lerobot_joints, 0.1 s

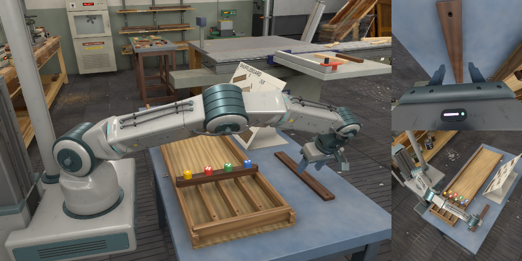R joints 23 68 42 53 -12 70 -93, 733 28 899, -4 45 -89, -100 -9 0, 57. Torso joints 519. Base. Camera 242 -706 1419, 15 90 -42, 98 -18 -3
{"j1.pos": 22.6, "j2.pos": 67.9, "j3.pos": 41.7, "j4.pos": 53.2, "j5.pos": -12.5, "j6.pos": 70.3, "j7.pos": -93.3, "grip.pos": 52, "t1.pos": 519.1, "forward.pos": 0.0, "left.pos": 0.0, "turn_left.pos": 0.0}

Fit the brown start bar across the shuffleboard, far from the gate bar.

{"j1.pos": 22.2, "j2.pos": 69.8, "j3.pos": 40.9, "j4.pos": 53.2, "j5.pos": -13.1, "j6.pos": 68.3, "j7.pos": -93.8, "grip.pos": 52, "t1.pos": 519.2, "forward.pos": 0.0, "left.pos": 0.0, "turn_left.pos": 0.0}
